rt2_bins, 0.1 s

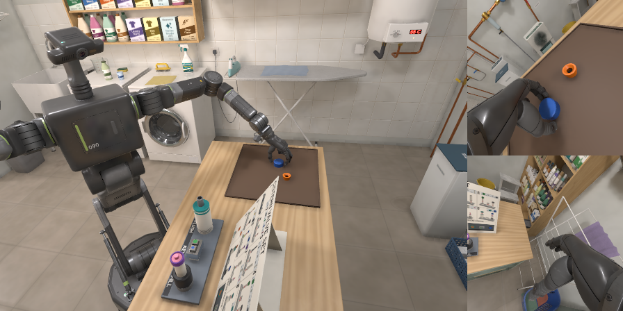R 543 -268 1319, 0 0 -100, 100 0 0, 96, tips 15 -12 123, 21 106 124, 4 106 125, -13 107 122, -28 104 102. L 333 676 878, -1 0 -100, -83 -56 0, 58, tips 15 -10 124, 24 -83 126, 6 -84 126, -10 -40 66, -22 -40 60. Base. Camera 1071 -82 1654, -68 46 -57, 59 80 -6

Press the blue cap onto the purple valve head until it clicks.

0 128 128 128 128 128 128 0 128 128 128 128 128 128 128 128 128 128 128 128 128 128 128 128 128 128 128 128 128 101 128 127 128 128 128 128 128 129 128 128 128 128 128 128 128 128 128 128
